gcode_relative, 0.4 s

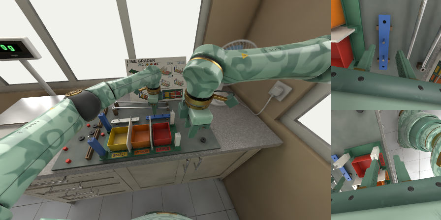R 354 -69 224, -1 0 -100, -99 -17 1, 32. L 587 82 93, 0 0 -100, 100 -1 0, 44. Base. Camera 128 4 532, 72 3 -70, 4 -100 0

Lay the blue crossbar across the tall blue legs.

T2 G91 G1 X-3.1 Y-16.5 Z-10.9 A-0.2 B0.1 C8.5 S43.9
